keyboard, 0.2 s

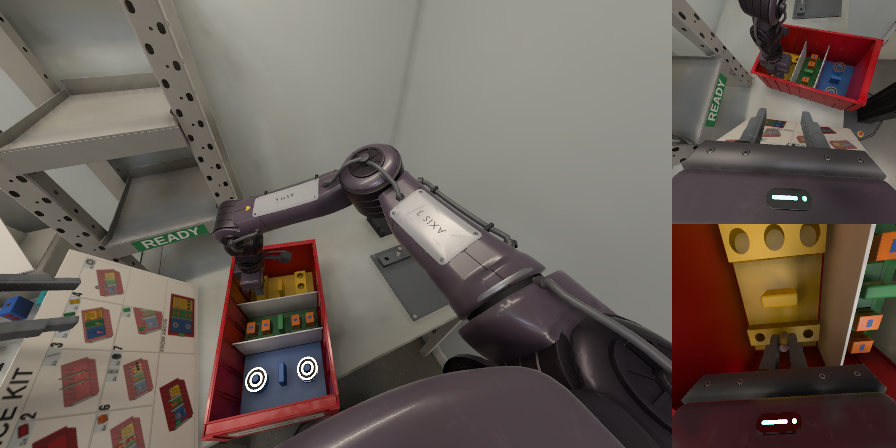R -219 600 332, -6 100 -1, 18 0 -98, 13. L -385 309 147, 46 77 45, 46 23 -86, 50. Base. Head -24 45. Camera 645, 0 71 70, 100 0 0

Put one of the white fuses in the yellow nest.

R> z15
